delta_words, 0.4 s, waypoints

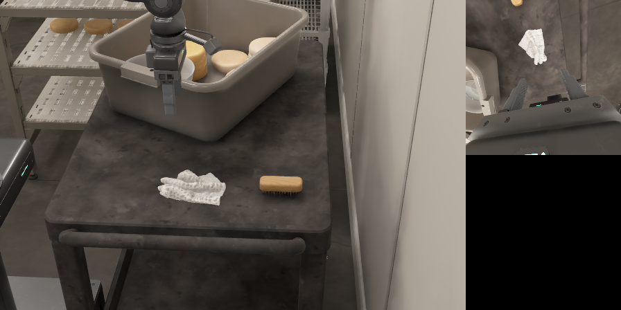R -135 700 1207, -1 100 0, -8 0 -100, 70. Camera 1781, -1 57 82, 100 2 0

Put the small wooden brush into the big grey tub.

R right 133 down 95 away 13 tipaway 0
